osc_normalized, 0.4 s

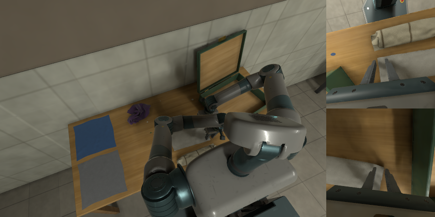R 457 -217 29, -5 7 -100, -9 -99 -7, 33. L 353 -206 30, 6 7 -100, 9 99 8, 33. Base. Camera 5 231 1168, 51 -17 -84, -37 -93 -4

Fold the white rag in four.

[0.000, -0.004, -0.059, 0.000, 0.000, 0.000, 0.48, 0.001, -0.002, -0.056, 0.000, 0.000, 0.000, 0.48, 0.000, 0.000, 0.000]
